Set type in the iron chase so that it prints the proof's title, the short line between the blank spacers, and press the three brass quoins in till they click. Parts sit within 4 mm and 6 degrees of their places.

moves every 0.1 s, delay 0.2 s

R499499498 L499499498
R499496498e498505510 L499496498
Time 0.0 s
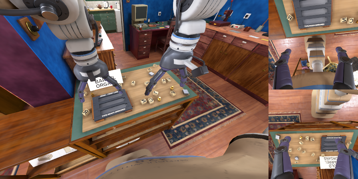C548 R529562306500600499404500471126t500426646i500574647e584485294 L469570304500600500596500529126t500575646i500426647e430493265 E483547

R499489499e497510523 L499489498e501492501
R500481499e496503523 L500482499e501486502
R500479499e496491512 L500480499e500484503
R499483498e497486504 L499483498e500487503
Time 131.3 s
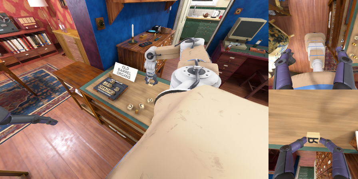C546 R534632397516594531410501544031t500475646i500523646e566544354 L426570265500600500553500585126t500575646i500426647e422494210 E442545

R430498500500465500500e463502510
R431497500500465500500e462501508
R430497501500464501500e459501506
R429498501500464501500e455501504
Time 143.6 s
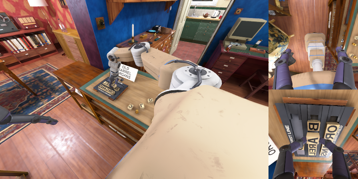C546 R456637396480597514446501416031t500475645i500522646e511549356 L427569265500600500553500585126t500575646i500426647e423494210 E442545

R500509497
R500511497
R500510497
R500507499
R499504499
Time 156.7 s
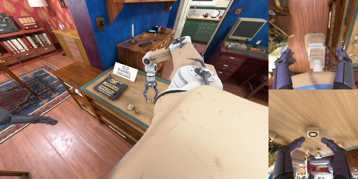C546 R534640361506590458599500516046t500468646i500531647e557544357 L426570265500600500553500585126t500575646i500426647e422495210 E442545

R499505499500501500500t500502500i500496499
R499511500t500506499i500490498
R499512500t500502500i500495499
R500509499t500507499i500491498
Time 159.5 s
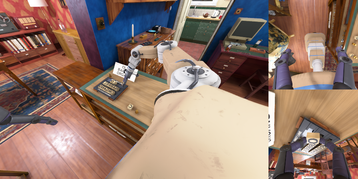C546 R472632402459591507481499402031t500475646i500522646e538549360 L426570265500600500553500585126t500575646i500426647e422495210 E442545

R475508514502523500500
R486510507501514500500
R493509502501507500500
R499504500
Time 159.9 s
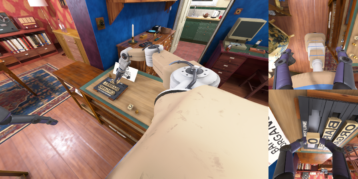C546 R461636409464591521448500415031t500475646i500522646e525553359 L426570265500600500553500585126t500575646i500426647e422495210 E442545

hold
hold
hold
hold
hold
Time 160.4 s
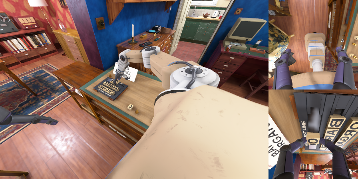C546 R460637410464591523446500416031t500475646i500522646e524554358 L426570265500600500553500585126t500575646i500426647e422495210 E442545

R501498497
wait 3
R500503498
R500509498500501500500
R500511497
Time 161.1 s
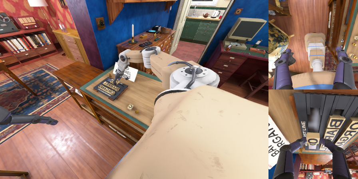C546 R461638410464591523447500416031t500475646i500522646e524554358 L426570265500600500553500585126t500575646i500426647e422495210 E442545

R500509498
R500507498
R499504499
R499501499t500512496i500483495
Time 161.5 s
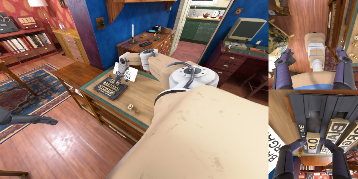C546 R460643410465591523446500416031t500475646i500522646e522557357 L426570265500600500553500585126t500575646i500426647e422495210 E442545

hold
hold
R501500498t500509497i500487496
Rt500503499i500495499
Rt500499500i500501500
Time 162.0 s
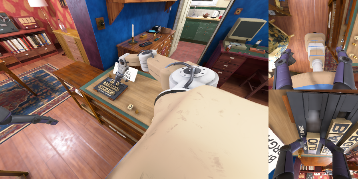C546 R460644410465591523446500416031t500475645i500523646e520558357 L426570265500600500553500585126t500575646i500426647e422495210 E442545

Rt500497500i500503500
R501499497t500497500i500503500
R501497497
R501492497i500503500
R502486496t500497500i500505500
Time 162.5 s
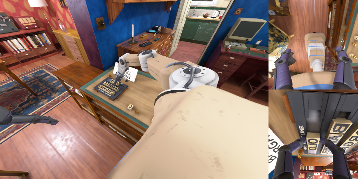C546 R460644410465591523446500416034t500473645i500524645e520558357 L426570265500600500553500585126t500575646i500426647e422495210 E442545

R506477492501498500500t500498501i500505501
R511472486501496501500e527482508
R520477477500494501500
R527487469500491501500t500499500
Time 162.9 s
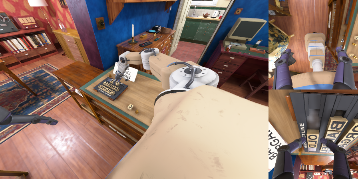C546 R461639409464591523447501415042t500470646i500528646e524555358 L427570265500600500553500585126t500575646i500426647e422495210 E442545

R535494460500488501500i500501500
R541497453500486502500
R547498446500484502500
R548498444500483502500
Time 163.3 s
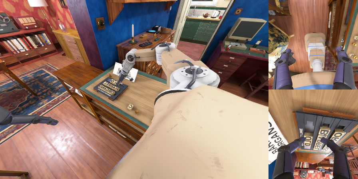C546 R473633395460590519459501409045t500469646i500530646e550549359 L426570265500600500553500585126t500575646i500426647e422495210 E442545

R548499444500482502500
R548500444500482502500
R548500444499482502500e544482475
R548499444499483502500e542481471
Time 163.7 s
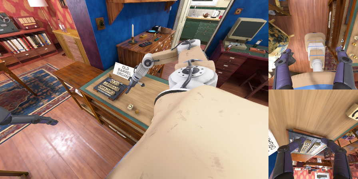C546 R489633375455588511478501402045t500469646i500531646e568544353 L426570265500600500553500585126t500575646i500426647e422495210 E442545

R549499444499483503500e536481469
R549499444499482503500e532479468
R549500444499482502500
R548499445499483502500
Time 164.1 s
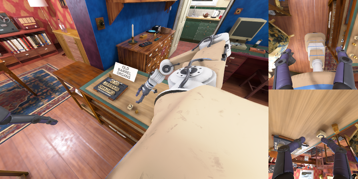C546 R509633352451587500502501400045t500469646i500531646e585536341 L426570265500600500553500585126t500575646i500426647e422495210 E442545

R548499445499483502500
R548499445499483502500e514482472
R548500445499483502500e512484474
R545500448499484502500e508487479
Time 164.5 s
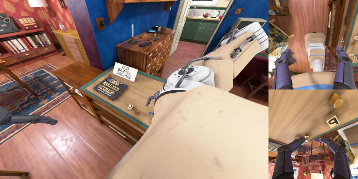C546 R528633330450585487526501403045t500469646i500531646e595526328 L426570265500600500553500585126t500575646i500426647e422495210 E442545

R540500454499485502500
R534502460499487501500
R526509470499490501500
R519515478499493500500
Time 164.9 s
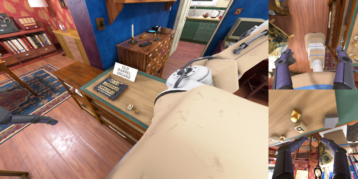C546 R547633308451584475547501412045t500469646i500531646e599521319 L426570265500600500553500585126t500575646i500426647e421495211 E442545

R511516487499496500500e505517500
R505512494500498500500e506515495
R501506497500499500500e504509496
R501501498
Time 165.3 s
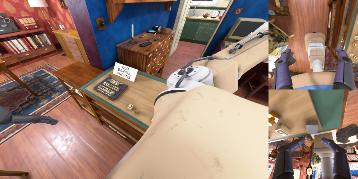C546 R555638299453583469556500417045t500469646i500531646e600524318 L426570265500600500553500585126t500575646i500426647e421495211 E442545

hold
hold
hold
hold
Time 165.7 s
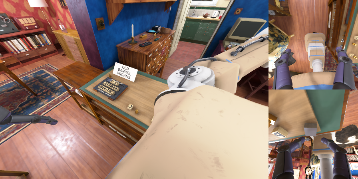C546 R555640298453583469556500417045t500469646i500531646e601526317 L426570265500600500553500585126t500575646i500426647e421495211 E442545

R500499499
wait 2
R499500504t500503500i500497500
R498501509t500507498i500490498
R499507507t500503499i500496499e502510500
R500512503t500498500i500502500e514522476
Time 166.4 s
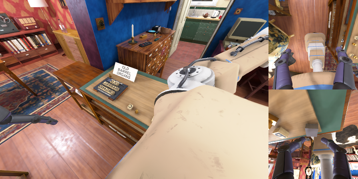C546 R555640300454583469557500418042t500470646i500529646e601527317 L426570265500600500553500585126t500575646i500426647e421495211 E442545

R500513499i500505501e517528466
R500510497t500503501i500497501e512525472
R500506498t500504501i500497501e505515487
R500502499t500504500i500496500
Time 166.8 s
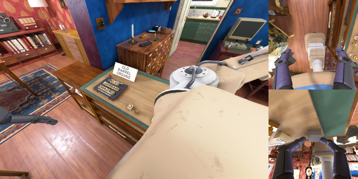C546 R555645301453583469556501417041t500471646i500528646e605534310 L426570265500600500553500585126t500575646i500426647e421495211 E442545

Rt500505500i500501500
Rt500502500i500498500
R500499499t500506498i500490497
Rt500509497i500482495
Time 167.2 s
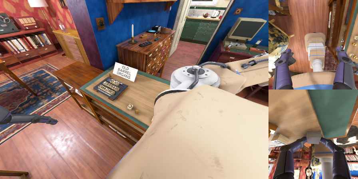C546 R555647301453583469556500417034t500476646i500526647e606538306 L426570265500600500553500585126t500575646i500426647e422495211 E442545

R500498499t500512496i500479493
R500493499t500512496
R500486499t500514496
R497475502500501500500
R493468508500503500500
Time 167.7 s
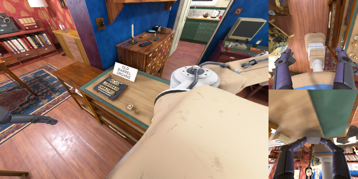C546 R555645301454583469556500417031t500476646i500524646e606537306 L426569265500600500553500585126t500575646i500426647e422495211 E442545

R486471516500506500500e494475507
R478479525500509500500
R469489535500512501500
R462496543500514501500
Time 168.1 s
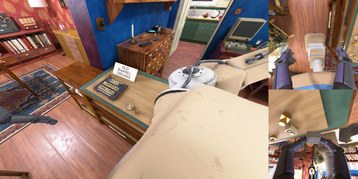C546 R549633308452583472550500413031t500477646i500524646e604526308 L426569265500600500553500585126t500575646i500426647e422495211 E442545

R456498551500517501500
R453498555501519500500e490523530
R451498556501520500500e486526532
R451498555501519500500e482522536
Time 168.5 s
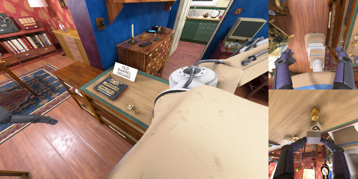C546 R534633326447583482532500405031t500477646i500524646e602531316 L426569265500600500553500585126t500575646i500426647e422495211 E442545

R450498557501520501500e474519540
R451498556500520500500e469517540
R451498557500520500500
R452498556501519500500
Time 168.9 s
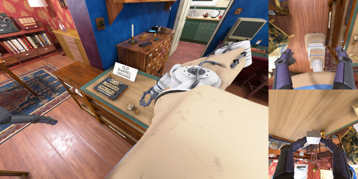C546 R513633350444583497505500400031t500477646i500524646e595540331 L426570265500600500553500585126t500575646i500426647e422495210 E442545

R452498556501519500500
R451497556501520500500
R452497555501520500500
R453498554501519500500
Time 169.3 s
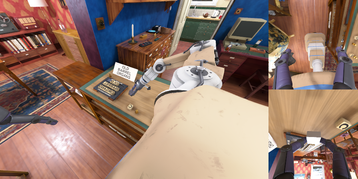C546 R493633374445583512479499402031t500477646i500524646e578544347 L426570265500600500553500585126t500575646i500426647e422495210 E442545

R459499547501516500500
R466500540501514500500e449501514
R475505530501511499500
R482509522501508499500
